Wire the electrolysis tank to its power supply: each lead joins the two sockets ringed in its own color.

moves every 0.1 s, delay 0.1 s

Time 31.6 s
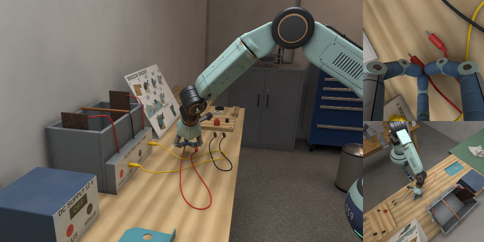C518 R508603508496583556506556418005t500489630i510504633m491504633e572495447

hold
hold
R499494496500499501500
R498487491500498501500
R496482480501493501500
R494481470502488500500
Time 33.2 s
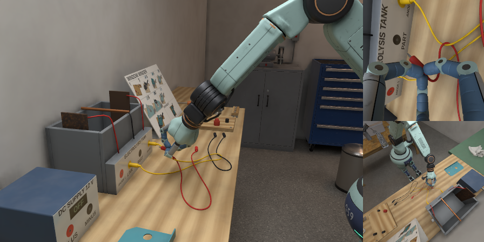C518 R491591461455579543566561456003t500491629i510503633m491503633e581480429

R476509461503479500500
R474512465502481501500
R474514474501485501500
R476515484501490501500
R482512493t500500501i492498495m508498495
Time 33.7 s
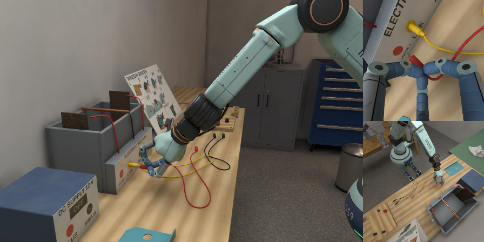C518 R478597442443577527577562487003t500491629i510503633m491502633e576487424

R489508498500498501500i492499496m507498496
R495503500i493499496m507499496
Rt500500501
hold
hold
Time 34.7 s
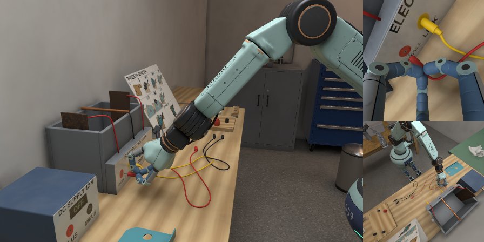C518 R470600441440575526576564489003t500491630i510503633m491503633e571492424

R494503500
R494502500
R494499502501500501500
R494499503502500505500
R492500503502499508500t500501500i492498495
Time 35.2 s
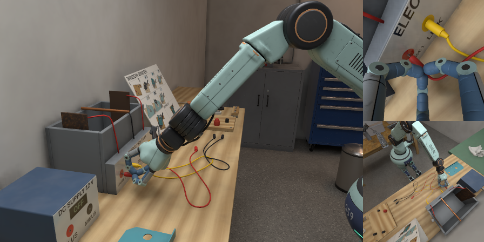C518 R468601441440575527576565489003t500491630i510503633m491503634e569495424

R491500502502499508500i491497494m509497494
R490499502501500505500t500502499i490496493m510495493
R488500503501500503500
R489501503t500501500m510495494
R490500504t500499501i491496495m509495495
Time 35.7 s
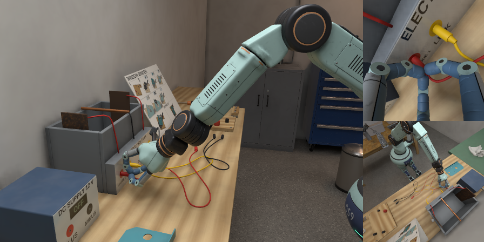C518 R465600441432568528569572492003t500493629i510505633m491505633e568496424

Rt500500501i490495495m509494495
R493501503i489494494m510493494
R496501503500500500500
R499501502500500499500m510493494
R502501501499500498500
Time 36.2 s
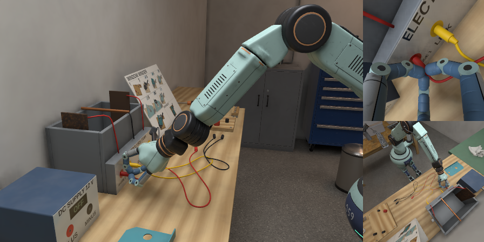C518 R465600441432567528568573492003t500493630i510505633m491506633e568496424

R502501501
Rt500501499m511495493
hold
hold
Ri491497494m510497494
Rt500498501i496500496m504500496
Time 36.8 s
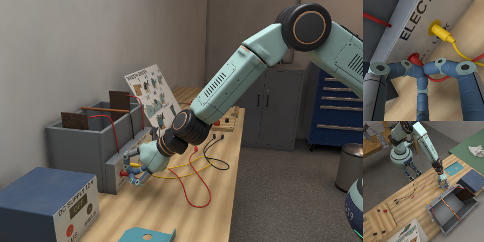C518 R465601442433569527570571492002t500492630i509503634m491503634e569495424

Rt500494502i502504498m498503498
Rt500493502i504505499m496505499
R501500500t500493503i504505500m496505500
Rt500495502m496504500
Rt500499500i501501500m497503500
Rm499502500
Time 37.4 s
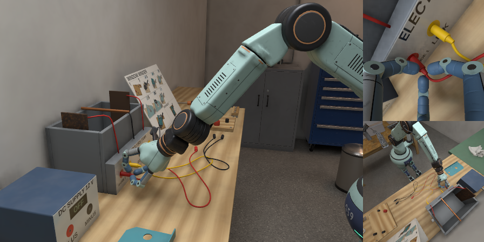C518 R465601442433569528570571491016t500484633i513508632m486508632e569495424

R501499499t500498500i502501500m499501500
R502498499t500498500
R505495499
R510492498
R513490500500501500500
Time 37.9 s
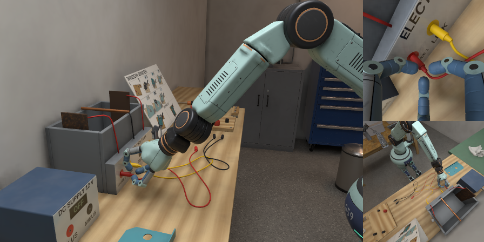C518 R467600441433569528570571491019t500482632i515509632m485509632e570494424

R514490506500502499500
R519491517500506499500
R527492530498513499500
R532493540497521499500
R535495546496527499500
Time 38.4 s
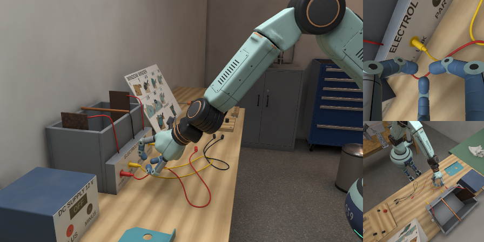C518 R477594448437570533569571483019t500482632i515509632m485509632e576486426

R535498548494530500500
R535499550494533500500
R535500552494536500500
R534502552493537500500
R534505552492537500500
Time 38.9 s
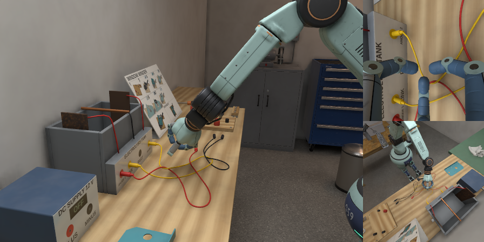C518 R499593478466575557542566438019t500482632i515509632m485509632e579483431

R533507553492536500500
R529510549493531500500
R524513542494524500500
R517513531497516500500
R510512519499508499500
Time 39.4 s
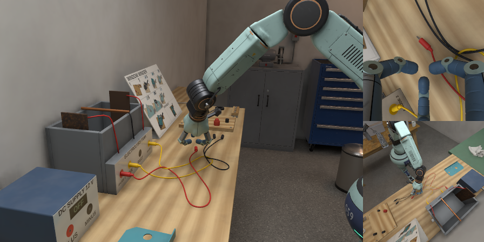C518 R514597501497582557503557418019t500482632i515509632m485509632e577488443

R504508509500503499500
hold
R500501500
R500500500500500500500
R500500500
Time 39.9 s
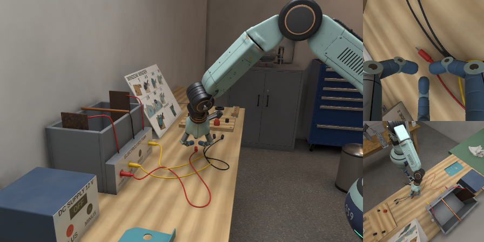C518 R517601506502583556497556417019t500482632i515509632m485509632e576490446

hold
R500506503
R502515509500501500500
R502520512
R501520509
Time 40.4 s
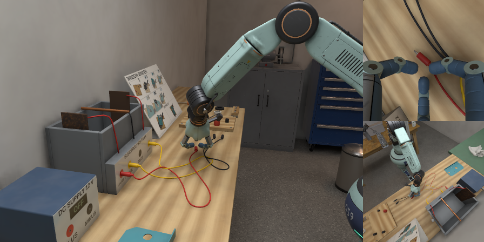C518 R518605509502583556496556417019t500482632i515509632m485509632e575493448

R501517504
R500512501500500500500
R500507500
R500506501
Rt500505500i497500501m504497500
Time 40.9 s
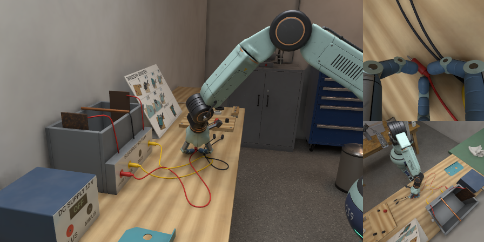C518 R518611510503583556496556417018t500482632i514507631m485509632e572497450

R499505502i497500502
Rt500505500
R499505502t500499500i496500501m504498500
Rm504498500
Ri496500500m502499500
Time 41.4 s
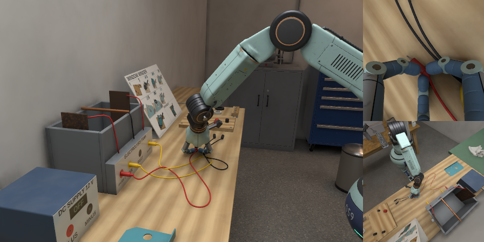C518 R518611510503583556496556417011t500486632i513505632m489506633e572497450

Ri495500501m499501500
hold
Ri495500501
Ri499502500m500501500
Rt500502499i496501498m503499498
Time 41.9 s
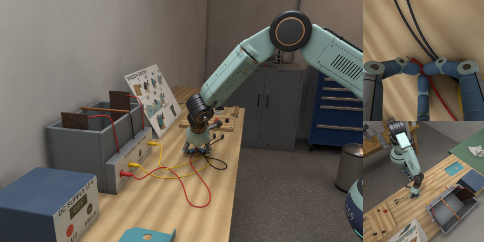C518 R518611510503583556496556417009t500485632i510503633m489506632e572497450

Rt500503499i495500497m505497497
hold
hold
hold
Rt500502500i493500497m505498497
R499501502t500502499i493499496m506498496
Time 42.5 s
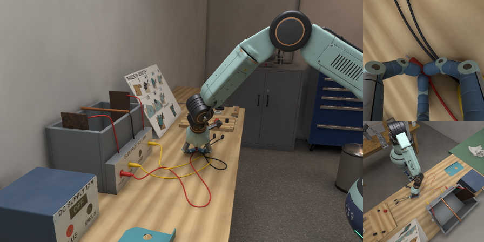C518 R518611510503583556496556417007t500487631i510503632m490505632e572497450

R499497502t500503499i492499496m507497496
R499491502
R500486501t500501500
R500483500t500500501i494499497m506498497
R500483499i494499497
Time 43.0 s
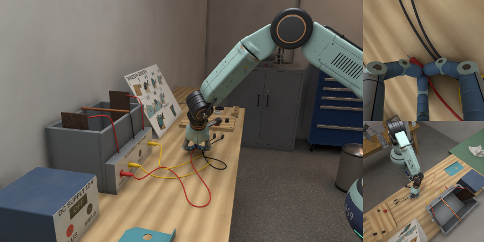C518 R518609511503583556496556417005t500489630i510503632m490504632e573495450

R500488500
R500495500t500501500i493499496
R500499500t500501500
hold
hold
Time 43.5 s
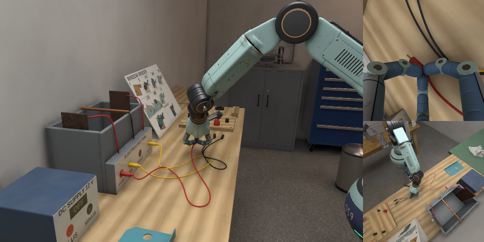C518 R518603511503583556496556417005t500489630i510503633m490504633e575492449

R500493498i493498496
R499485494501498501500
R496477485501494501500m507498496
R493472477500490500500
R490473468500485498500
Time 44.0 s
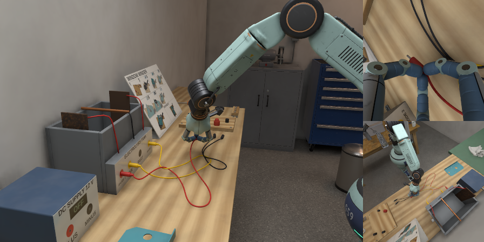C518 R518599509500582557498557418005t500490630i509503633m490504633e578488446

R488477461500480497500
R487480458501477495500
R486484457501476495500t500501500
R485488456501476495500t500502500i492498495m508497495
R484490455501476495500i491497494m509497494
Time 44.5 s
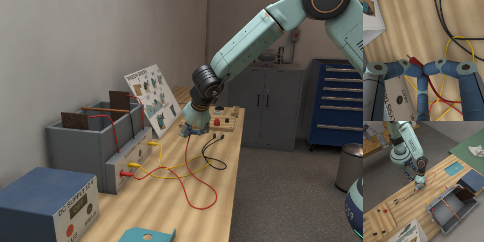C518 R510585487484583554533556424005t500490630i509503633m490504633e585478436

R484491455501477495500t500502499m509496494
R484493455502478496500t500501500i491497494m509497494
R484494455502480497500
R484496455501482498500t500500501i493498496m507499496
R483497455500486500500
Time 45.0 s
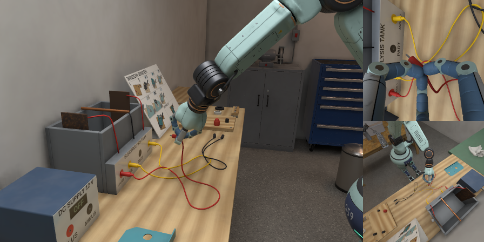C518 R501580462469583547566554447003t500492629i509503633m490503633e588474427

R483498455499489501500
R482499454498491502500i492498496
R482500455498492502500
R482501456498492502500
R482502456498492502500
